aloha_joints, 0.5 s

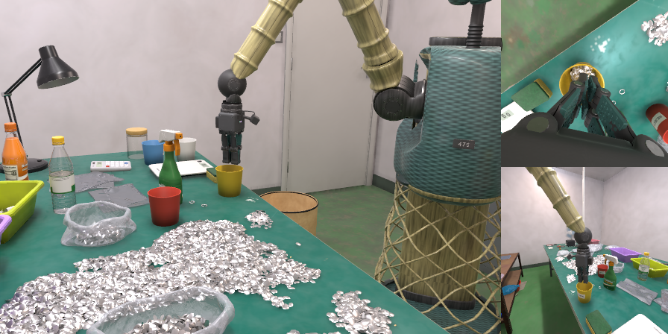R joints 158 20 -50 119 8 -33 34, 423 -674 121, 0 -1 -100, 100 -5 0, 3. Torso joints 501. Camera 1705 -134 485, -90 -34 -27, -35 94 2
[2.760, 0.343, -0.867, 2.069, 0.138, -0.573, 0.588, 0.02, 0.501]

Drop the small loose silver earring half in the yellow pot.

[2.729, 0.393, -0.860, 2.066, 0.138, -0.519, 0.575, 0.03, 0.501]
